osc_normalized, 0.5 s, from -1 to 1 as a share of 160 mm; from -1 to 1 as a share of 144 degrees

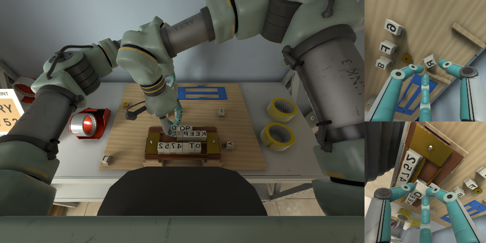R 372 32 1025, -7 -24 -97, 100 0 -7, 18, tips 0 -32 146, 8 6 147, -7 5 147. L 611 78 963, -1 0 -100, 52 86 0, 29, tips 0 40 148, 12 -6 147, -12 -7 147. Base. Head 0 54. Camera 100 1 1423, 58 0 -81, 0 -100 0

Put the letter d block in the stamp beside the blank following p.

[-0.009, 0.027, -0.066, -0.003, -0.003, 0.046, 0.96, 0.000, 0.000, 0.000, 0.000, 0.000, 0.000, 0.000, 0.000, 0.000, 0.002, -0.005, -0.166, 0.000, 0.000, 0.000, 0.59, 0.000, 0.000, 0.000, 0.000, 0.000, 0.000, 0.000, 0.000, 0.000, 0.000, 0.000, 0.000, 0.000, 0.000]
